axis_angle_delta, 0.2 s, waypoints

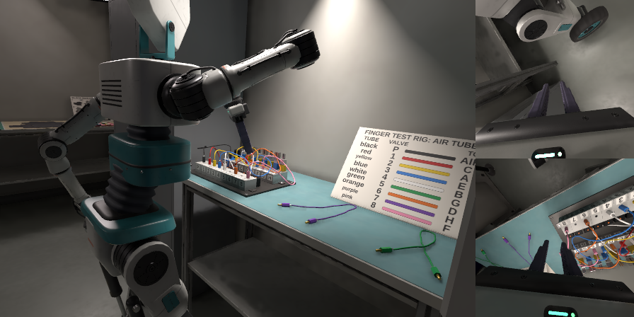R 368 -110 1024, 32 -20 -93, 56 83 1, 31. L 64 372 513, 49 -19 -85, -77 36 -52, 30. Base. Camera -325 -834 1207, 65 73 -21, 75 -65 5

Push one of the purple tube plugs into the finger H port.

right position: 0.4 -2.4 -0.4; rotation: 0.57 0.82 -0.08 9.2; gripper: 3.3
left position: 0.0 0.0 0.0
base: 0.0 0.0 0.0
